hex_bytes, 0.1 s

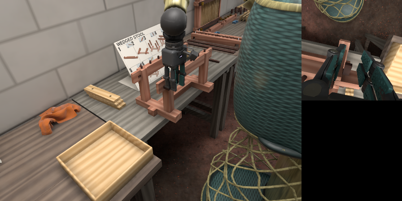R 54 414 678, -1 100 1, -71 0 -70, 36. Base. Camera 1438, -6 59 81, 100 10 0

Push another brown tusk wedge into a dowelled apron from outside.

7777E67387FE7FB7B2A01800800800
